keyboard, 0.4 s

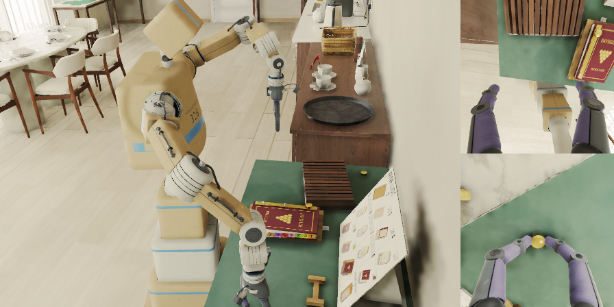R 16 991 841, 0 100 0, -76 0 66, 19, tips 0 -16 145, 0 19 146. L 141 703 1530, 0 100 0, -4 0 -100, 126, tips 0 75 146, 0 -74 147. Base. Camera 1007, -3 48 88, 100 6 0

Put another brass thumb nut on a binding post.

R> d1 r34 w18 q7 x14
